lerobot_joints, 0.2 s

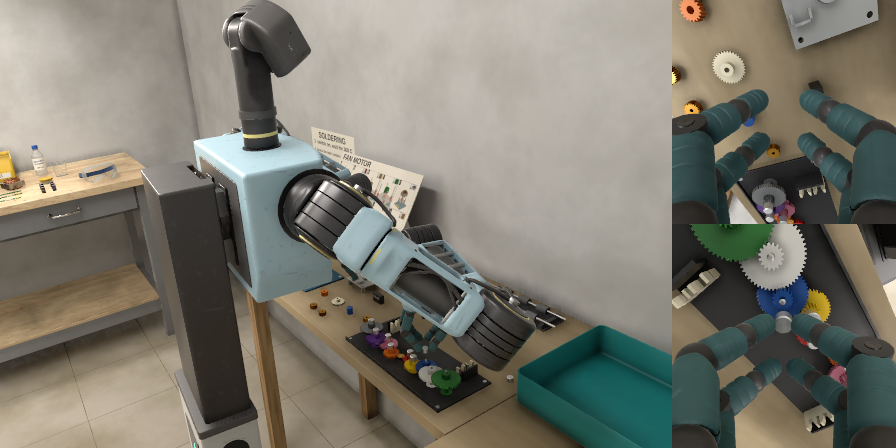R joints 43 40 -75 126 -128 96 109, 314 -97 68, 0 0 -100, -87 50 0, 10, tips 19 -13 130, 19 13 131, -19 10 129, -19 -10 129. L joints 91 66 -118 130 -108 69 53, 343 225 91, 0 0 -100, 97 -25 0, 21, tips 19 18 131, 19 -19 131, -19 -19 131, -19 19 131. Torso joints 798. Base. Camera -250 -930 727, 39 85 -36, 89 -45 -8
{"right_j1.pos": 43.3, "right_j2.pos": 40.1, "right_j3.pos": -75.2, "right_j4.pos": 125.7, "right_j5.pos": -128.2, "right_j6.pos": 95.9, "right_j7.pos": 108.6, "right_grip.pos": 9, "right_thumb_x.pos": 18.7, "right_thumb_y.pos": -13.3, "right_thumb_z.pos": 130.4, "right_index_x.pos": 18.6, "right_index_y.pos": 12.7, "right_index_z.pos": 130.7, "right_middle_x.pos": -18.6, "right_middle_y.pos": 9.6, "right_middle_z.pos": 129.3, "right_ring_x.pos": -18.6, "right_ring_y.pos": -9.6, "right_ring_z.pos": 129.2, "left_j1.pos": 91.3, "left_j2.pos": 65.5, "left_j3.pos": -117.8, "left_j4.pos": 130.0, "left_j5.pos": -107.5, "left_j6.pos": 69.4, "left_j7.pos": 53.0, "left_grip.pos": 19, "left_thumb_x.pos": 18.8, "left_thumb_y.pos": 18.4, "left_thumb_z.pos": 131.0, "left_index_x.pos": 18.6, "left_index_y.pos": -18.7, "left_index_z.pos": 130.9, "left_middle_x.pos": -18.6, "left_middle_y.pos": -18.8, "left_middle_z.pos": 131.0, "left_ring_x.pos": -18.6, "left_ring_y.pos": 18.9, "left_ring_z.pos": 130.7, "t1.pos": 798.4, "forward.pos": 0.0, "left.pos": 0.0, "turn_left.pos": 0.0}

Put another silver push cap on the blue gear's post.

{"right_j1.pos": 42.8, "right_j2.pos": 41.5, "right_j3.pos": -75.3, "right_j4.pos": 126.4, "right_j5.pos": -128.4, "right_j6.pos": 95.2, "right_j7.pos": 108.2, "right_grip.pos": 0, "right_thumb_x.pos": 18.7, "right_thumb_y.pos": -10.8, "right_thumb_z.pos": 129.6, "right_index_x.pos": 18.6, "right_index_y.pos": 9.1, "right_index_z.pos": 129.1, "right_middle_x.pos": -18.6, "right_middle_y.pos": 10.1, "right_middle_z.pos": 129.3, "right_ring_x.pos": -18.6, "right_ring_y.pos": -9.3, "right_ring_z.pos": 129.1, "left_j1.pos": 91.3, "left_j2.pos": 65.5, "left_j3.pos": -117.8, "left_j4.pos": 130.1, "left_j5.pos": -107.6, "left_j6.pos": 69.4, "left_j7.pos": 53.1, "left_grip.pos": 19, "left_thumb_x.pos": 18.8, "left_thumb_y.pos": 18.3, "left_thumb_z.pos": 131.0, "left_index_x.pos": 18.6, "left_index_y.pos": -19.5, "left_index_z.pos": 130.9, "left_middle_x.pos": -18.6, "left_middle_y.pos": -19.1, "left_middle_z.pos": 131.0, "left_ring_x.pos": -18.6, "left_ring_y.pos": 19.5, "left_ring_z.pos": 130.8, "t1.pos": 798.3, "forward.pos": -0.1, "left.pos": 0.1, "turn_left.pos": 0.0}
